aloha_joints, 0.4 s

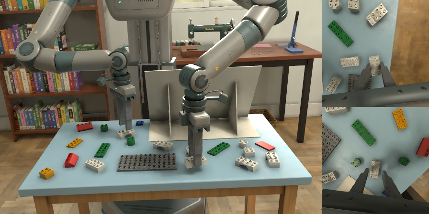R joints 45 20 -92 114 -136 92 141, 363 -18 50, -1 0 -100, -74 -67 1, 46. L joints 68 39 -106 86 73 -60 -13, 592 269 44, 0 0 -100, 92 39 0, 31. Torso joints 844. Base. Camera 1476 336 557, -92 -17 -36, -17 98 -5
[1.193, 0.677, -1.852, 1.504, 1.268, -1.047, -0.218, 0.24, 0.781, 0.351, -1.603, 1.987, -2.370, 1.599, 2.469, 0.36, 0.844, 0.000, 0.000, 0.000]

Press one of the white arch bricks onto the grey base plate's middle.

[1.216, 0.520, -1.850, 1.560, 1.231, -1.130, -0.171, 0.00, 0.780, 0.351, -1.603, 1.987, -2.371, 1.599, 2.470, 0.36, 0.844, 0.000, 0.000, 0.000]
